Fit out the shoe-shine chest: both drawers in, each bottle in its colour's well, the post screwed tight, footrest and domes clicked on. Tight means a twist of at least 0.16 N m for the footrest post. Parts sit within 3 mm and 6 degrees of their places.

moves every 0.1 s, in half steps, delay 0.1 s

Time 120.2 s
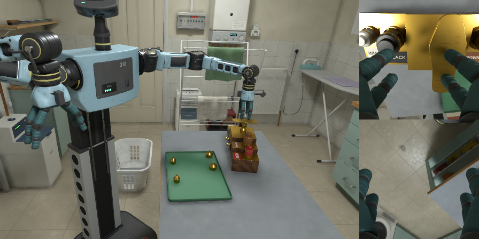C524 R421580399500600500561500579111t519434631i519566631m481566631r481434631e348537418 L589626553500600500489500401061t519538631i519462631m481462631r481538631e522567592

L497504499
L497508499
L498510501e503494497
L498512501
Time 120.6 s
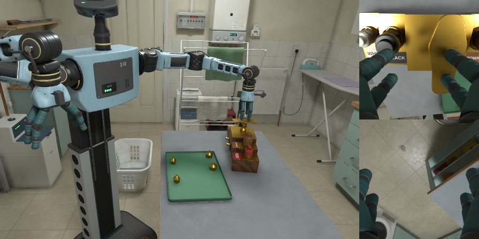C524 R421580399500600500561500579111t519434631i519566631m481566631r481434631e348537418 L589627553500600500489500401061t519538631i519462631m481462631r481538631e523567592

L498512501
L496514502
L499518503
L499522503
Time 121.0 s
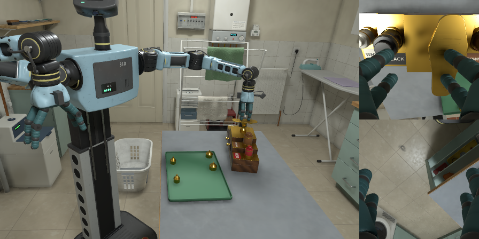C524 R421580399500600500561500579111t519434631i519566631m481566631r481434631e348537418 L588628553501600499489499401060t519538631i519462631m481462631r481538631e523567592

L499528503
L499532503
L499534503r500501501
L503502503501500502500
